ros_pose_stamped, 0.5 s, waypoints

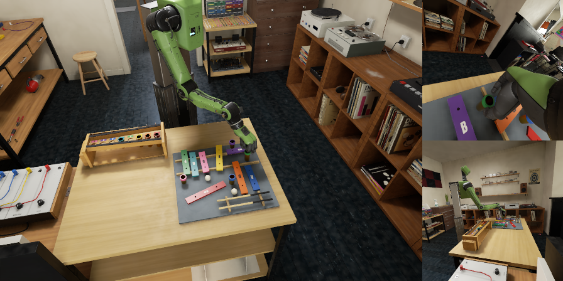R 608 -146 83, 0 0 -100, 100 2 0, 25, tips 15 19 124, 15 74 126, 6 43 74, -10 40 66. Base. Camera 1120 -908 981, -52 52 -68, 73 69 -3
pose: {position: {x: 0.6080, y: -0.1459, z: 0.0835}, orientation: {x: -0.700, y: -0.714, z: -0.001, w: 0.000}}
gripper: {position: 0.0251}
thumb: {thumb_x: 0.0154, thumb_y: 0.0188, thumb_z: 0.1244}
index: {index_x: 0.0152, index_y: 0.0744, index_z: 0.1258}
middle: {middle_x: 0.0063, middle_y: 0.0434, middle_z: 0.0741}
ring: {ring_x: -0.0098, ring_y: 0.0401, ring_z: 0.0657}
base: {forward: 0.0000, left: 0.0000, turn_left: 0.000}

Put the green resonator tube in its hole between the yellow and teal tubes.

pose: {position: {x: 0.6069, y: -0.1458, z: 0.0727}, orientation: {x: -0.699, y: -0.715, z: -0.001, w: 0.001}}
gripper: {position: 0.0237}
thumb: {thumb_x: 0.0154, thumb_y: 0.0214, thumb_z: 0.1244}
index: {index_x: 0.0152, index_y: 0.0712, index_z: 0.1258}
middle: {middle_x: 0.0063, middle_y: 0.0435, middle_z: 0.0743}
ring: {ring_x: -0.0098, ring_y: 0.0400, ring_z: 0.0649}
